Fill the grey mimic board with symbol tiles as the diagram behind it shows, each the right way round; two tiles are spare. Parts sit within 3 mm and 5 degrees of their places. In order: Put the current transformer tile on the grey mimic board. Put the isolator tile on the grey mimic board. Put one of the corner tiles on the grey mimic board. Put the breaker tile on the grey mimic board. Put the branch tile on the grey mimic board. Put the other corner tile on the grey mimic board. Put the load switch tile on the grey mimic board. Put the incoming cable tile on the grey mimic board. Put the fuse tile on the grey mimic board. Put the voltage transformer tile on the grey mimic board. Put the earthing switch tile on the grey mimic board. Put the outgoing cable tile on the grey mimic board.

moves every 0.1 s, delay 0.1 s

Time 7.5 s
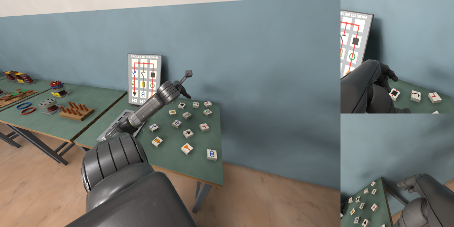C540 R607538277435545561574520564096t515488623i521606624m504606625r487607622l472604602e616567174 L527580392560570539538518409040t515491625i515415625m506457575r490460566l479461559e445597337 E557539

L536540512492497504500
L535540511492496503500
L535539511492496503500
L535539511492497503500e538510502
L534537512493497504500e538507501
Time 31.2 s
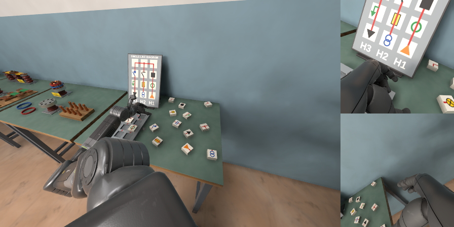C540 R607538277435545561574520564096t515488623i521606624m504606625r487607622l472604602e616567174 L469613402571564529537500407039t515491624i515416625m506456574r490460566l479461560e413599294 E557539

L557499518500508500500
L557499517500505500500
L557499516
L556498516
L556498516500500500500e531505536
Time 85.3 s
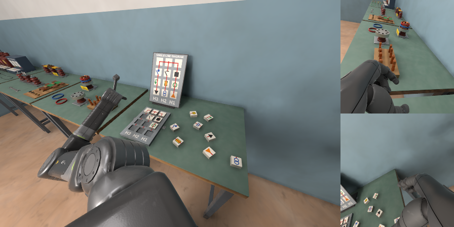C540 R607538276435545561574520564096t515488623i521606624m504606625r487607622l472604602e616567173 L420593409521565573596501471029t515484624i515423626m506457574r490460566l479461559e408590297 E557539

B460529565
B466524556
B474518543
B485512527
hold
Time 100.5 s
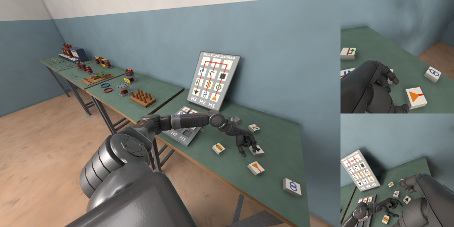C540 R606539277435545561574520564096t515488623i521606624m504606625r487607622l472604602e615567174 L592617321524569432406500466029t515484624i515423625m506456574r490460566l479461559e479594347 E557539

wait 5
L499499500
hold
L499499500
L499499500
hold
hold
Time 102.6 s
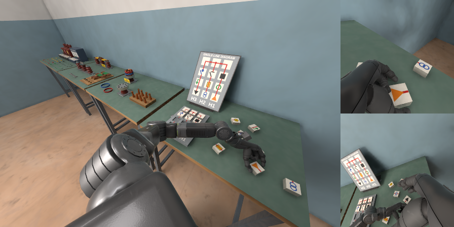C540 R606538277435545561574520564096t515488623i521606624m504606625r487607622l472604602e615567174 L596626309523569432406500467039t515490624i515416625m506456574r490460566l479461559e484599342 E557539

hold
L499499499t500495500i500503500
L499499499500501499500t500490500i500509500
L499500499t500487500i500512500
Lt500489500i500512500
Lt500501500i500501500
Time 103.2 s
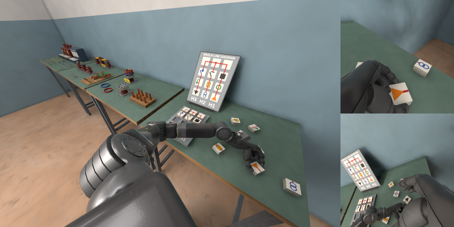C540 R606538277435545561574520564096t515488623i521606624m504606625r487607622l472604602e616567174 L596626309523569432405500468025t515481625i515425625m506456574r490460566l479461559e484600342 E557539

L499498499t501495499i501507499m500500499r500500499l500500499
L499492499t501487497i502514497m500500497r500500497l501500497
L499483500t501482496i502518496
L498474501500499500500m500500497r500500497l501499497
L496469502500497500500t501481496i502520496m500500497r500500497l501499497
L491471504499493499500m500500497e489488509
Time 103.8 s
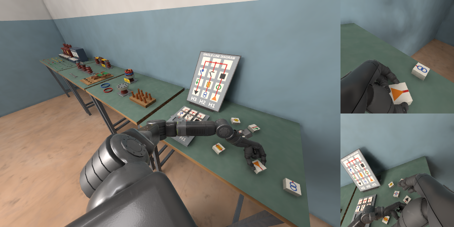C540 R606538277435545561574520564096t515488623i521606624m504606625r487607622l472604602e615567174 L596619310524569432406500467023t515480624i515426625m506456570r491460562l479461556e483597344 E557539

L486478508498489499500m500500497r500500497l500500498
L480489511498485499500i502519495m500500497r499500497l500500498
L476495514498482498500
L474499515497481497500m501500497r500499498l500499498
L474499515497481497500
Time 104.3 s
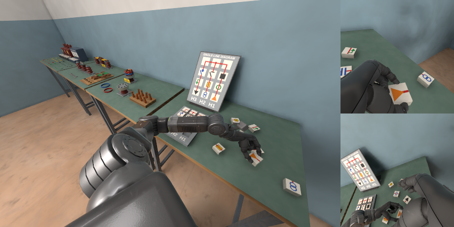C540 R607539277435545561574520564096t515488623i521606624m504606625r487607622l472604602e616567174 L588612315541567438416501446023t515480624i515427625m506456566r490460558l479460553e469595346 E557539

L474500514498480497500
L474500514499480498500t502481496m500499498r499499499l500499499
L474500514499479498500
L475499514499479498500
L475499514499480498500r500498499
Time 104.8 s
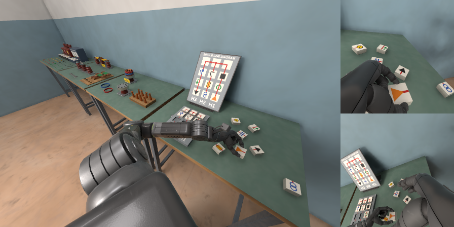C540 R607539277435545561574520564096t515488623i521606624m504606625r487607622l472604602e616567174 L576612324563563454440503420024t515480624i515427625m507455563r490459557l478458551e453599339 E557539

L475500514500480499500
L476500514500480499500
L476500513500480499500
L477500513501480500500
L476500513501479501500
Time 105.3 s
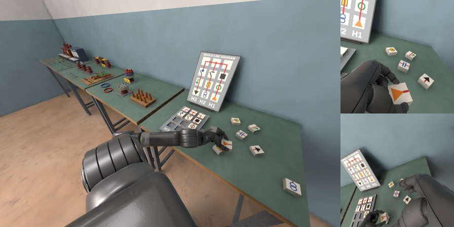C540 R607538277435545561574520564096t515488623i521606624m504606625r487607622l472604602e616567174 L564611332577561479470504405024t515480624i515427625m507455563r490457556l478458551e445606329 E557539

L477500513501479501500e497515481
L477501513501479501500
L478500514501480502500
L478500514500480503500
L478500514500480503500
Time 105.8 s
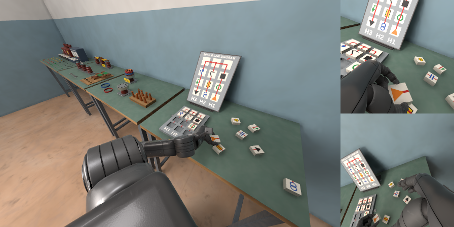C540 R607538277435545561574520564096t515488623i521606624m504606625r487607622l472604602e616567174 L553611340578562507505505400024t515480624i515427625m507455563r490457556l478458551e444613320 E557539

L478500513500479503500e512513488
L479500513500479504500e514512492
L479499514499479504500
L479500515499480505500
L479499515498480505500
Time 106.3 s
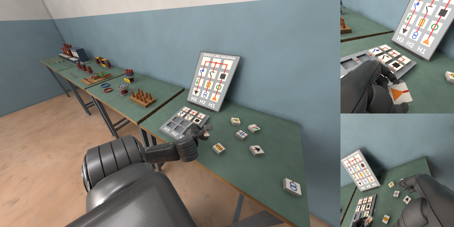C540 R607538277435545561574520564096t515488623i521606624m504606625r487607622l472604602e616567174 L541611348567566533540506408024t515480624i515427625m507455563r490457556l478458551e450619315 E557539

L479499514498480505500e523514487
L479500515498479504500e527518479
L480504515498480505500e527517475
L481507514497481504500e524514477
L484512512498484504500e518511477
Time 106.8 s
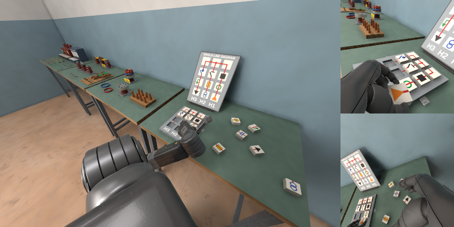C540 R607538277435545561574520564096t515488623i521606624m504606625r487607622l472604602e616567174 L529612357547573551568507427024t515480624i515427625m507455563r490457556l478458551e462626306 E557539

L488515509498488503500e512510477
L492515505499493502500e507507479
L496511502500496500500e503505484
L499506500e501503491
Le501501497
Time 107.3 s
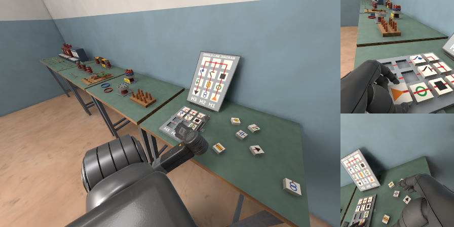C540 R607538277435545561574520564096t515488623i521606624m504606625r487607622l472604602e616567174 L525619360536575555578507438024t515480624i515427625m507455563r490457556l478458551e465629297 E557539

hold
hold
L499503500501501501500e498500495
L499506500e497501490
L501506500e499501491
L503504500501500499500e501501495
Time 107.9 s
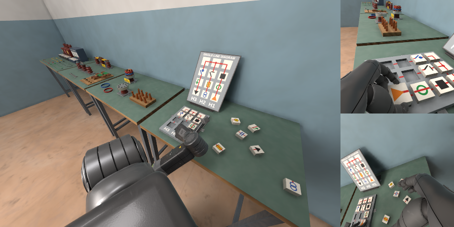C540 R607538277435545561574520564096t515488623i521606624m504606625r487607622l472604602e616567174 L525621360536575556578509438024t515480624i515427625m507455563r490457556l478458551e465630294 E557539

L502503500501500497500
L500503500501500494500
L498504499501500492500
L497505499501500492500
L497504500501500494500
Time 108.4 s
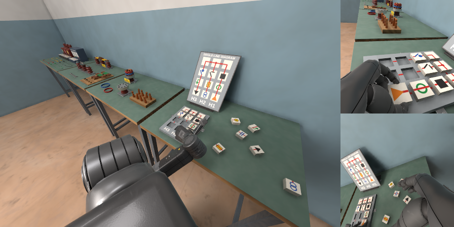C540 R607538277435545561574520564096t515488623i521606624m504606625r487607622l472604602e616567174 L525623360542571557578503438024t515480624i515427625m507455563r490457556l478458551e462630290 E557539

hold
hold
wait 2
L500499500t501486497i501514497
Lt500495499i500505499
L500498500t500501500i500499500
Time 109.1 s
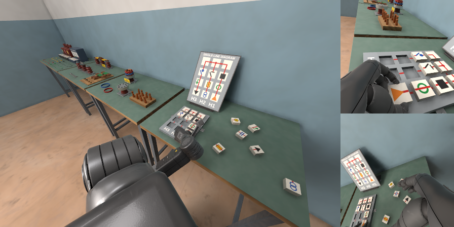C540 R607538277435545561574520564096t515488623i521606624m504606625r487607622l472604602e616567174 L525624360545568558579501438024t515480624i515427625m507455563r490457556l478458551e460630289 E557539

L500497500t500501500
L500493500t500502500i500498500
L500489499500501500500t500502500i500498500
L503482496501502499500t500506500i500494500m500500502r500501501l500501501
L507479492503503498500t500508500i500492500m500501506r500501502e505500506
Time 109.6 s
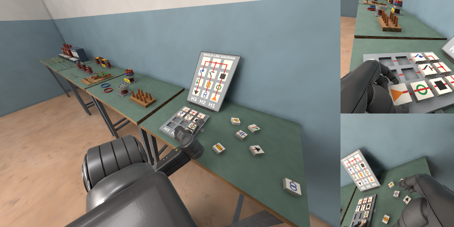C540 R607538277435545561574520564096t515488623i521606624m504606625r487607622l472604602e616567174 L525620360545568557578501438029t515483624i515423625m507455563r490457556l478458551e462630290 E557539

L514481483505506496500m500502507r500502506l500502505e502500501
L520486475506509495500m500501507r500501504l500501504e497500494
L526492468506512494500m499500506l501502504e495501487
L529498464504513494500r500500502l501500504e495501486
L532502462502514497500l501500504e499501491
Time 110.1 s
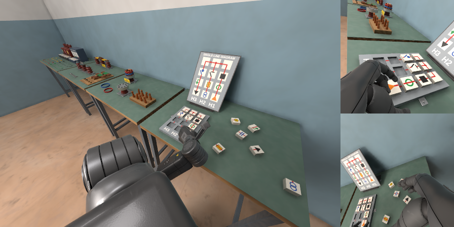C540 R607538277435545561574520564096t515488623i521606624m504606625r487607622l472604602e616567174 L535613348558560555569501427039t515491624i515416625m506457573r490459561l478461556e462631287 E557539

L532504463499515500500m500500501r500500502l500500502e503500502
L530507467497514503500r500500502l500500501e507500509
L526510472496511504500r500500502e510501507
L519509480497508504500r500500502
L512507487498506503500
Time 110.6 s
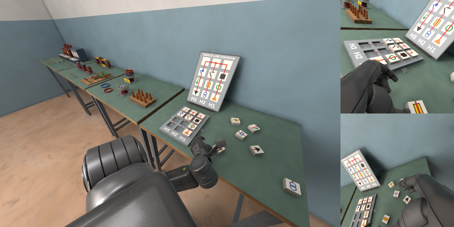C540 R607539277435545561574520564096t515488623i521606624m504606625r487607622l472604602e616567174 L550617331567562540552500414040t515491624i515416625m506457574r490459565l478461559e466631288 E557539

L505503494499503502500
L501501498
hold
hold
hold
hold
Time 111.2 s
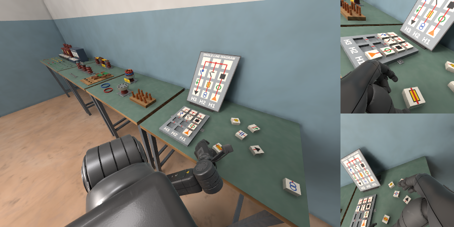C540 R607539277435545561574520564096t515488623i521606624m504606625r487607622l472604602e616567174 L552618329567564537548500412040t515491624i515416625m506457574r490459565l479461559e466631288 E557539

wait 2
L505501504
L512504508
L519508512
L522511513e515500509
L520512511e511499516
L515512509e507497520
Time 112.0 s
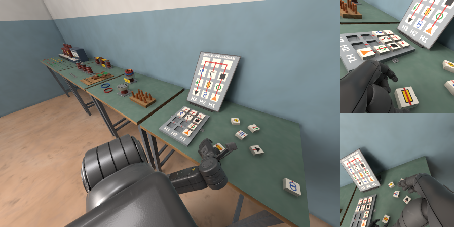C540 R607539277435545561574520564096t515488623i521606624m504606625r487607622l472604602e616567174 L559622333567564537548500412040t515491624i515416625m506457574r490459565l479461559e472631292 E557539

L508510505e502498514
L503506503
L501503500
hold
L499500500
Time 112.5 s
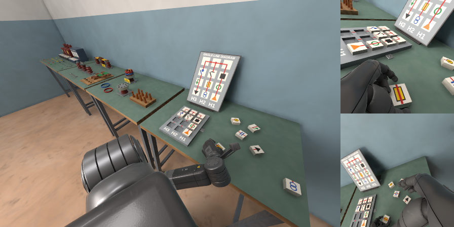C540 R607538277435545561574520564096t515488623i521606624m504606625r487607622l472604602e616567174 L563626335567564537548500412040t515491624i515416625m506457574r490459565l479461559e473630295 E557539

hold
hold
Lt500495500i500506500
L499500500t500489500i500511500
L499501500t500489500i500512500
Lt500490500i500511500
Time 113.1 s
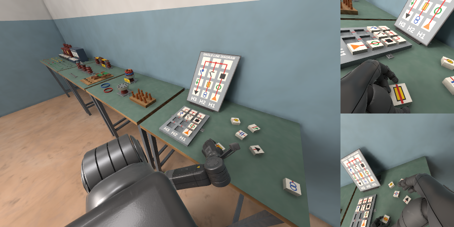C540 R607538277435545561574520564096t515488623i521606624m504606625r487607622l472604602e616567174 L563626335567564537548500412029t515484624i515424625m506457574r490459565l479461559e472630295 E557539

Lt500498500i500501500
L500498500t500496499i501507499m500500499
L500492501t501489498i502514497m500500497r500500497l501500497
L500484501t501483496i502519495
L498475502500501499500i502517496m500500497r500500497
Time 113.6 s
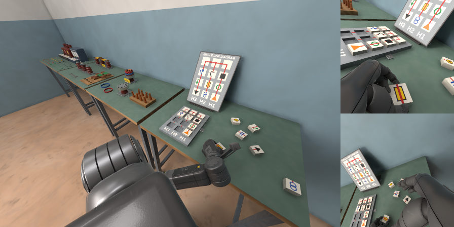C540 R607538277435545561574520564096t515488623i521606624m504606625r487607622l472604602e616567174 L563623335567564537548500412024t515482624i515428625m506457572r490459563l479461557e474630295 E557539

L496469504500503499500t501480496i502519496m500500497r500500497l501500498e508497511
L491471510501507499500m500500497l501500498e494495518
L485478517502511498500t502480496i502519495m500500497r500500497l500500498e476492523
L479489523503515497500m500500497r500500497l500500498e452487526
L475496527503518496500e434479529
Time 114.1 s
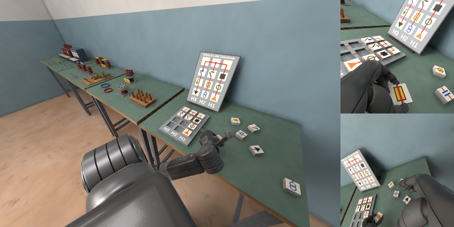C540 R607539277435545561574520564096t515488623i521606624m504606625r487607622l472604602e615567174 L558612341573562528535501406024t515482624i515428625m506457567r490460559l479461554e466627304 E557539

L473499529502520496500t502481496m500500497r500499498l500499498e425468530
L473500530502520497500e425458529
L474499530502520498500e430448527
L475500530501520499500m500499498r499499499l500499499e437441525
L476499529501520500500e447436524
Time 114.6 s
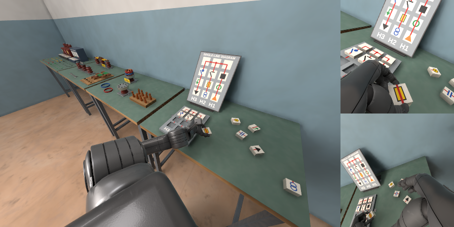C540 R607538277435545561574520564096t515488623i521606624m504606625r487607622l472604602e616567174 L547612353581558506505503400024t515482624i514428625m506457564r491459557l479460552e437612316 E557539

L476499530501520501500e457431524
L476498530502520502500t501481496m500499500r500499499l500499499e467426525
L477497528502519502500e480426525
L484497521502515502500e490443519
L490498514501510502500e498463513
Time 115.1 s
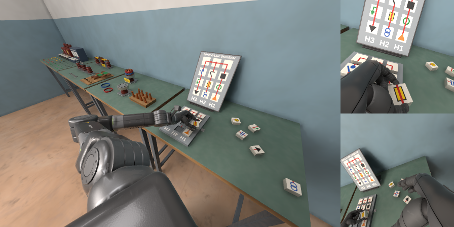C540 R607538277435545561574520564096t515488623i521606624m504606625r487607622l472604602e616567174 L534612368576561478469505405025t515482624i514429625m506455563r490457556l478458551e417571330 E557539

L493499509501507502500e501475509
L493499508501506502500e500477507
L493499508501505502500e501484505
L493499509501505502500e501494502
L492500510502507502500e501499501
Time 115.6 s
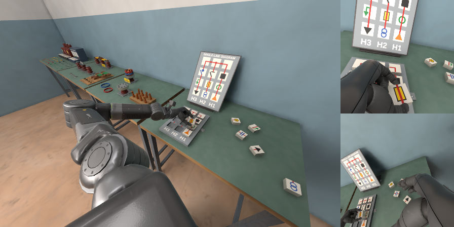C540 R607538277435545561574520564096t515488623i521606624m504606625r487607622l472604602e616567174 L530612372571564471459505409025t515482624i514429625m506455563r490457556l478458551e417561333 E557539

L491501511502508502500e501504500
L491503511502508503500e500510498
L491502511503509503500e501517497
L491504511503509503500
L490510512503510503500t500481496e506523499
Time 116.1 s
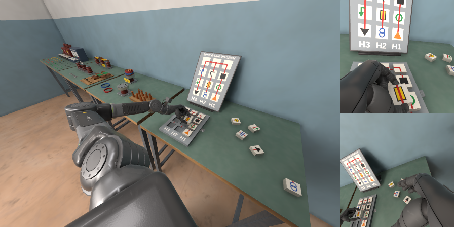C540 R607538277435545561574520564096t515488623i521606624m504606625r487607622l472604602e616567174 L526613378565568465447507415025t515482624i514429625m506455563r490457556l478458551e418565333 E557539

L491513511502509502500e507523499
L494513507502506501500
L497510503
L500504500
hold
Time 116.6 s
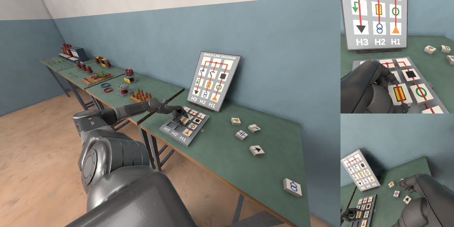C540 R607538277435545561574520564096t515488623i521606624m504606625r487607622l472604602e616567174 L522620381559570460439508421025t514482624i514428625m506455563r490457556l478458551e420574332 E557539

hold
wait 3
L501498498
hold
hold
hold
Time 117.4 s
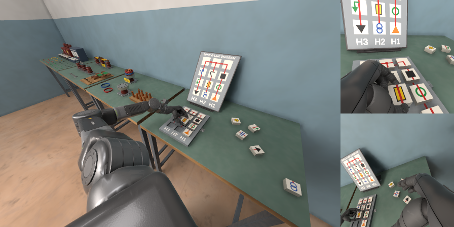C540 R607538277435545561574520564096t515488623i521606624m504606625r487607622l472604602e616567174 L522619381559570461439508421025t514482624i514428625m506455563r490457556l478458551e420574332 E557539

L501502500
L502505500501500501500
L502505498
L501504496500500500500
L500503497497500499500
L500503499494500499500
